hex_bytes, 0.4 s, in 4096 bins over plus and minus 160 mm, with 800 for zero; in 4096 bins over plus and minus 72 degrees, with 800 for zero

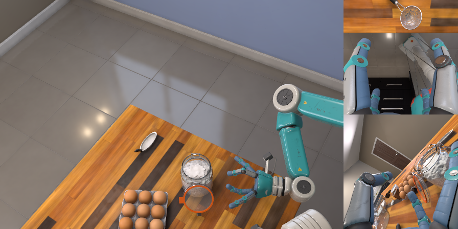R 97 1073 566, -98 1 19, -3 98 -21, 44, tips 0 -29 123, 96 0 108, 0 29 123, -96 0 108. L 189 905 252, 0 100 0, -21 0 98, 126, tips 0 73 123, 73 0 123, 0 -73 123, -73 0 123. Camera 1248, -6 79 61, 100 8 0

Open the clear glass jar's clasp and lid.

done
